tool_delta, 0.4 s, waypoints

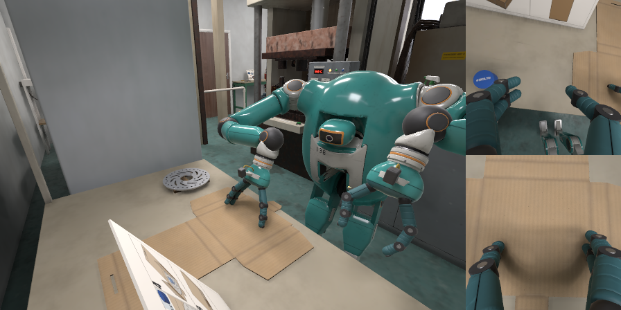R 24 427 601, -36 89 -26, -64 -3 77, 126, tips 0 -73 146, 12 74 147, -12 72 147. L 250 319 364, -46 85 -25, -63 -12 77, 71, tips 0 44 145, 12 -44 147, -12 -44 147. Base. Camera 447, -1 37 93, 100 3 0

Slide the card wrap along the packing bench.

R507506465499497499489t500509503i500500500m500491503 L501501500500500500501t500500500i500500500m500500500 B500500500
